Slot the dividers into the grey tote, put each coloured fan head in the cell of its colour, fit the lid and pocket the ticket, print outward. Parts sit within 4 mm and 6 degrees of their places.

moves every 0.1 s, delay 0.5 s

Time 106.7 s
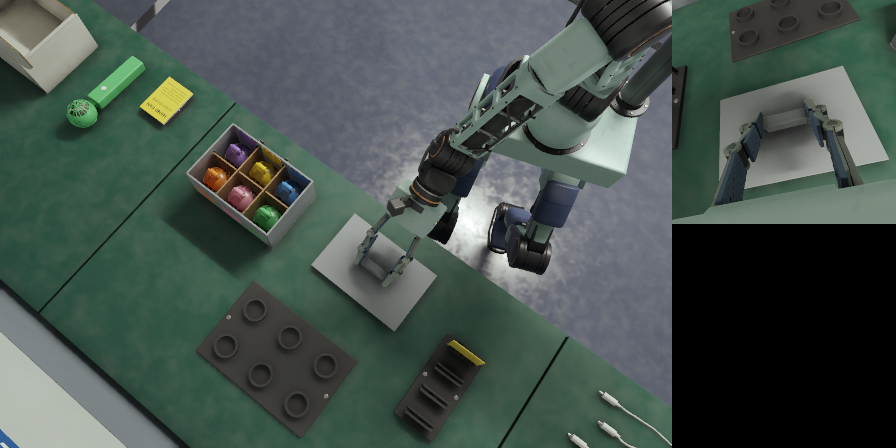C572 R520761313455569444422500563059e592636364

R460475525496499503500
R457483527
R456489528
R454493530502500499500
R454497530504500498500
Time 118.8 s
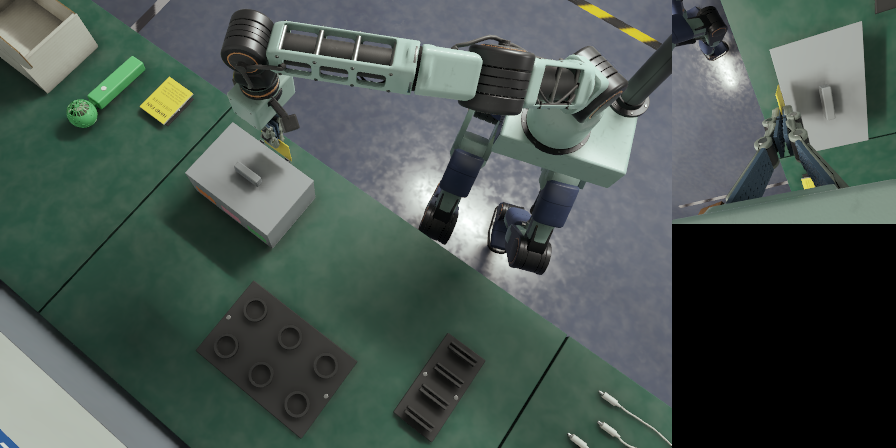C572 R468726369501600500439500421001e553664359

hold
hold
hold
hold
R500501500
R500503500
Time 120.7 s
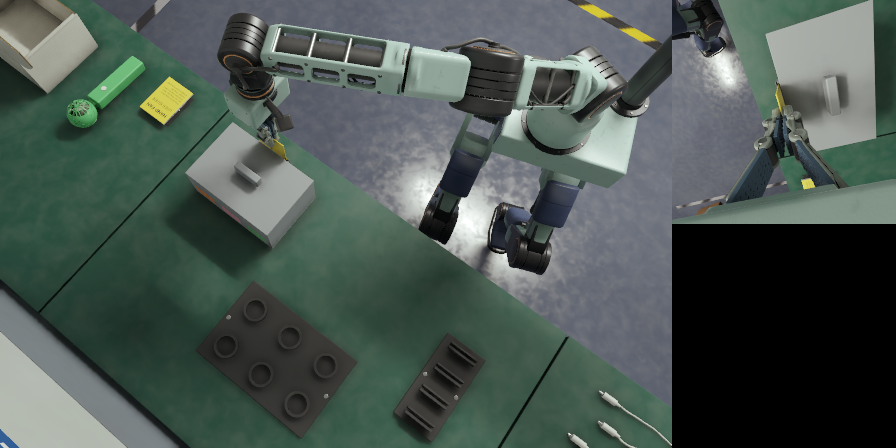C572 R467732371500600500439500421001e553665358

R500505500
R500505500
R500505500
R500506500e500503496
R500506500e500503495
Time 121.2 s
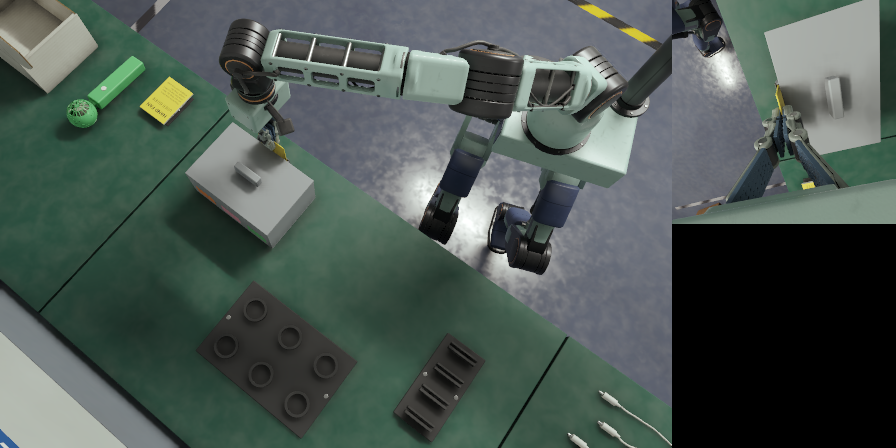C572 R467735371500600500439500421001e553665357

R500505500
R500504500
R500504500
hold
hold
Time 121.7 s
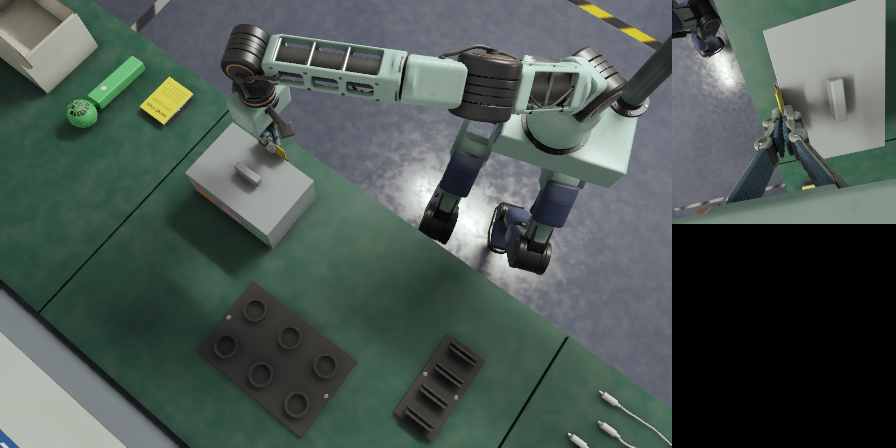C572 R467738371500600500439500421001e553666355

hold
R500500500500500500510
hold
hold
hold
R500493500
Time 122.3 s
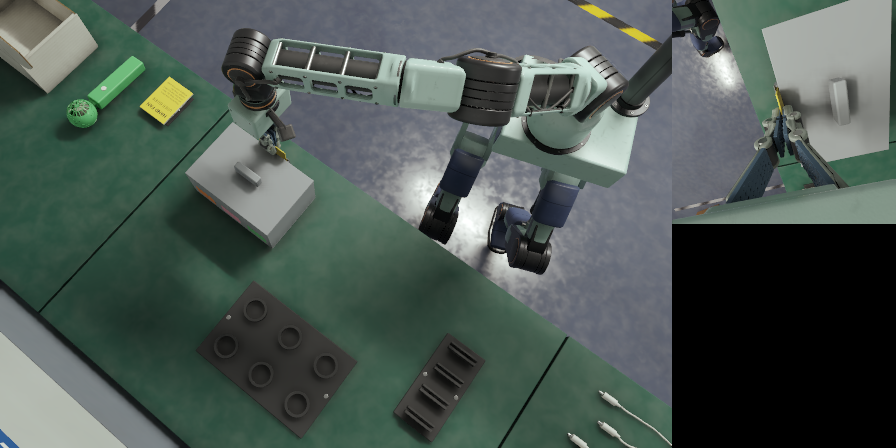C572 R467739371500600500439500421001e553667355

R500481500
R500468500
R500458499
R500453496
R500455492
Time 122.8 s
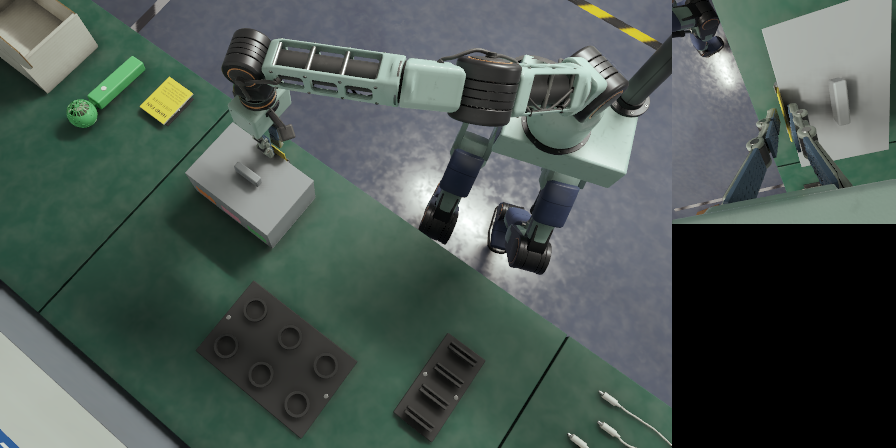C572 R467739371500600500439500421016e553667355

R501463489500500500540
R501475489500500500540
R501487492500500499540
R500496497500500499540
R499499499499500500540
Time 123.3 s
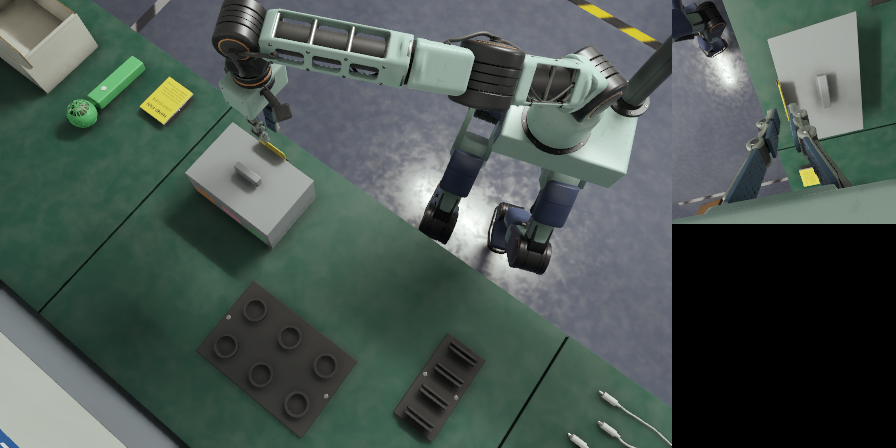C572 R467719370500600500439500421016e553664359

R500500500499500500540
R500500500500500500540
R500500500500500500540
R500500500500500500540
R500500500500500500529
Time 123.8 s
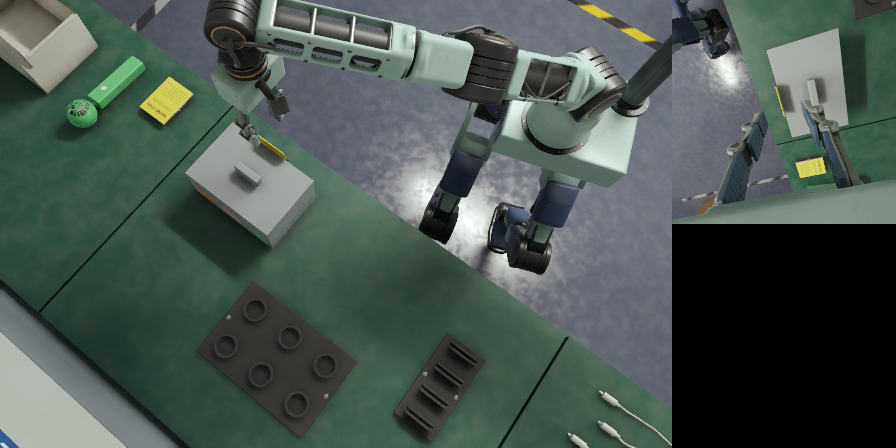C572 R467710366500600500439501421060e551664363

hold
hold
hold
hold
hold
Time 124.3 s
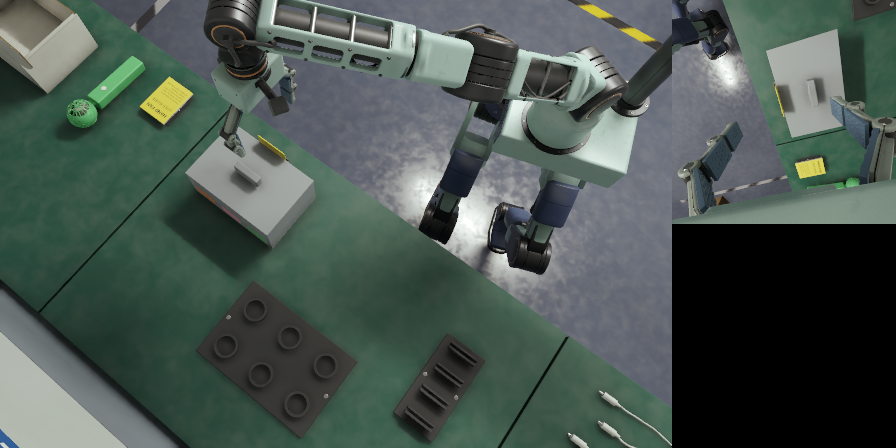C572 R467709366500600500439500421131e551664363

hold
hold
hold
hold
hold
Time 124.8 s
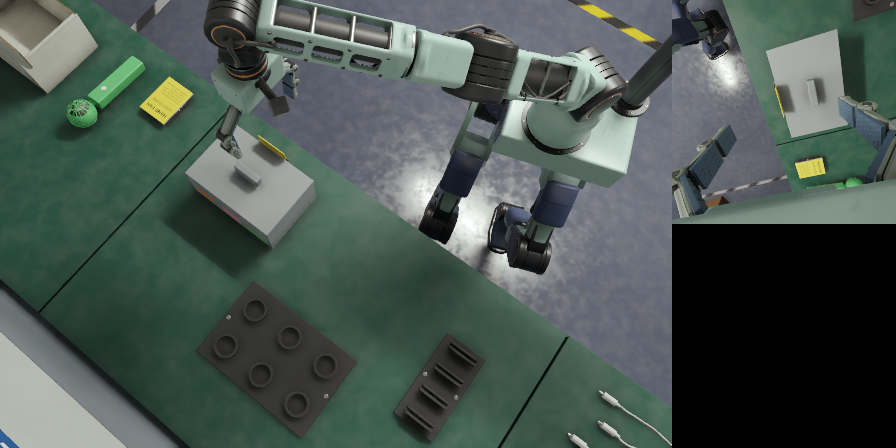C572 R467709366500600500439500421138e551664363

hold
hold
hold
hold
hold
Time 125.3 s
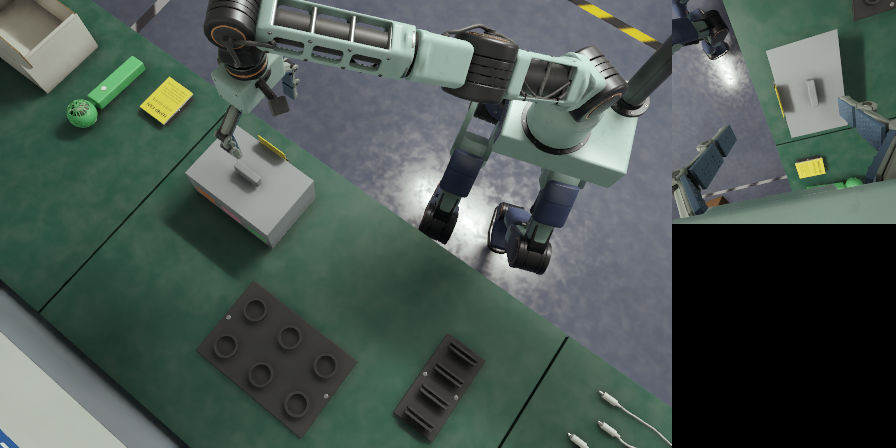C572 R467709366500600500439500421138e551664363

done
